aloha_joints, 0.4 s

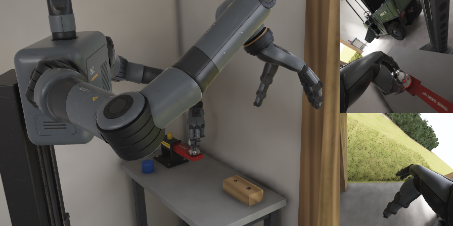R joints 63 62 -30 101 -117 92 -139, 586 -162 1412, 0 0 -100, 100 0 0, 96, tips 17 -13 122, 29 106 123, 6 107 125, -18 107 121. L joints -12 66 0 79 105 -81 -105, 342 535 1017, 0 1 -100, -13 99 1, 44, tips 17 -14 124, 26 -74 125, 6 -74 125, -14 -42 57. Torso joints 928. Base. Camera 429 -1072 1713, -10 94 -33, 99 9 -7
[-0.203, 1.150, -0.007, 1.376, 1.836, -1.413, -1.828, 0.46, 0.017, -0.014, 0.124, 0.026, -0.074, 0.125, 0.006, -0.074, 0.125, -0.014, -0.042, 0.057, 1.095, 1.091, -0.529, 1.759, -2.043, 1.604, -2.429, 1.00, 0.017, -0.013, 0.122, 0.029, 0.106, 0.123, 0.006, 0.107, 0.125, -0.018, 0.107, 0.121, 0.928, 0.000, 0.000, 0.000]

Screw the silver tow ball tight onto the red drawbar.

[-0.613, 1.151, 0.174, 1.712, 1.743, -0.766, -1.005, 0.50, 0.018, -0.013, 0.124, 0.026, -0.077, 0.125, 0.006, -0.077, 0.125, -0.013, -0.042, 0.057, 1.096, 1.090, -0.530, 1.755, -2.044, 1.603, -2.432, 1.00, 0.017, -0.013, 0.122, 0.029, 0.106, 0.124, 0.006, 0.107, 0.125, -0.018, 0.107, 0.121, 0.927, 0.000, 0.000, 0.000]
